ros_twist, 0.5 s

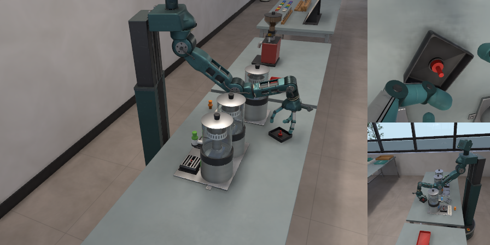R 611 -28 63, -18 -17 -97, -70 -67 24, 92, tips 0 19 125, 62 36 153, -63 36 153. Base. Camera 382 -1516 1008, -18 83 -54, 98 18 -5

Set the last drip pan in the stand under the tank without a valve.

twist: {linear: {x: -0.001, y: 0.002, z: -0.022}, angular: {x: 0.00, y: 0.00, z: 0.00}}
gripper: {position: 0.093}
thumb: {thumb_x: 0.000, thumb_y: 0.000, thumb_z: 0.000}
index: {index_x: 0.000, index_y: 0.000, index_z: 0.000}
middle: {middle_x: 0.000, middle_y: 0.000, middle_z: 0.000}
cmd_vel: {linear: {x: 0.000, y: 0.000}, angular: {z: 0.000}}
